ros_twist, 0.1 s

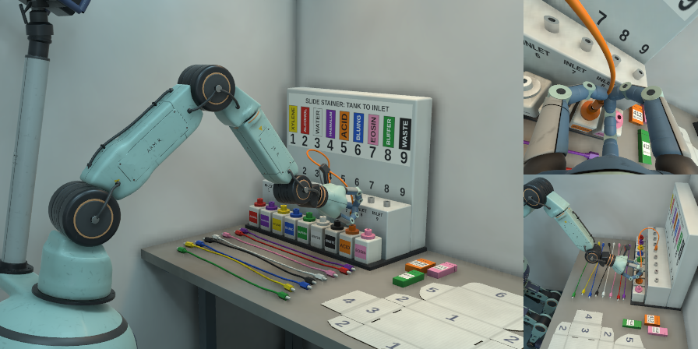R 714 -71 149, 94 -1 -35, -1 -100 0, 0, tips 0 -12 133, 5 0 134, -4 1 133. Base. Camera -595 -1218 610, 63 75 -21, 76 -65 0

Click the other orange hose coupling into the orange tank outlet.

twist: {linear: {x: 0.006, y: -0.001, z: -0.015}, angular: {x: 0.00, y: 0.00, z: 0.00}}
gripper: {position: 0.001}
thumb: {thumb_x: 0.000, thumb_y: 0.000, thumb_z: 0.000}
index: {index_x: 0.000, index_y: 0.000, index_z: 0.000}
middle: {middle_x: 0.000, middle_y: 0.000, middle_z: 0.000}
cmd_vel: {linear: {x: 0.000, y: 0.000}, angular: {z: 0.00}}
